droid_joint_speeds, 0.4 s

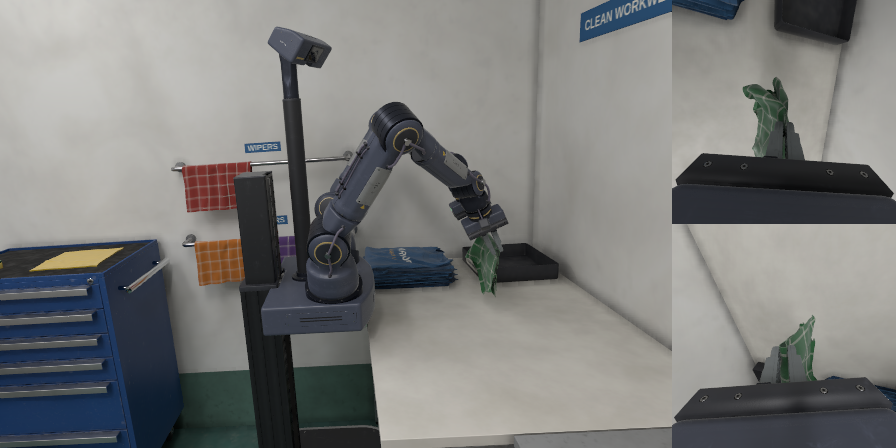R joints 4 30 25 106 -49 31 -36, 526 -81 1043, 42 23 -88, -91 10 -41, 10. L joints -13 36 23 97 -61 56 -25, 526 50 1064, 42 8 -90, 91 -2 42, 3. Torso joints 577. Base. Camera 119 -1312 1420, -3 97 -22, 100 2 -7

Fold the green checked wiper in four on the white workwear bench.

[0.30, 0.22, 0.29, -0.05, 0.34, -0.21, -0.26, 0.95, -0.13, 0.08, -0.08, -0.21, 0.02, 0.51, -0.25, 1.00, 0.000, 0.000, 0.000, 0.000]
